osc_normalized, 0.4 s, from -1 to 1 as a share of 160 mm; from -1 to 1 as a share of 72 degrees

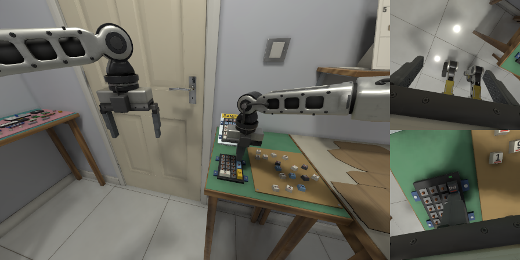R 510 -167 31, 1 0 -100, -24 -97 0, 0. L 446 164 173, 0 0 -100, 0 -100 0, 110. Base. Camera 129 0 356, 88 0 -48, 0 -100 0

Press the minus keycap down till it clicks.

[0.001, 0.003, 0.011, 0.000, 0.000, 0.000, 0.99, 0.000, 0.000, 0.000, 0.000, 0.000, 0.000, -1.00, 0.000, 0.000, 0.000]
